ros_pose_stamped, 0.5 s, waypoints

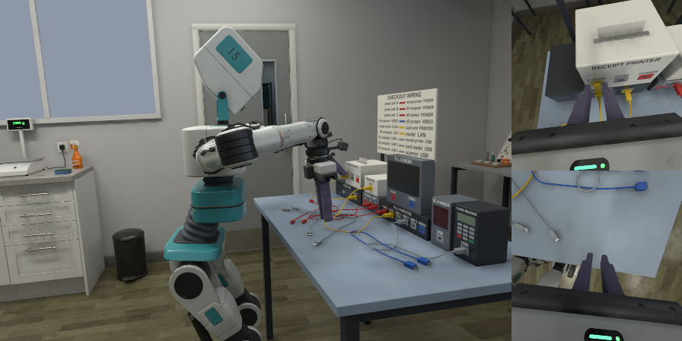R 386 -316 143, 11 2 -99, 21 -98 1, 18. L 615 425 142, 67 13 -73, 19 -98 0, 24. Base. Camera 192 -1325 444, -1 99 -15, 100 0 -5
right_pose: {position: {x: 0.3864, y: -0.3161, z: 0.1433}, orientation: {x: -0.993, y: -0.103, z: -0.056, w: 0.003}}
right_gripper: {position: 0.0180}
left_pose: {position: {x: 0.6152, y: 0.4250, z: 0.1419}, orientation: {x: -0.926, y: -0.088, z: -0.365, w: 0.035}}
left_gripper: {position: 0.0237}
base: {forward: 0.0000, left: 0.0000, turn_left: 0.000}

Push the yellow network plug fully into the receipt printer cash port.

right_pose: {position: {x: 0.3866, y: -0.3158, z: 0.1440}, orientation: {x: -0.993, y: -0.103, z: -0.056, w: 0.003}}
left_pose: {position: {x: 0.6185, y: 0.4254, z: 0.1311}, orientation: {x: -0.926, y: -0.087, z: -0.365, w: 0.035}}
left_gripper: {position: 0.0000}
base: {forward: -0.0001, left: 0.0000, turn_left: 0.000}
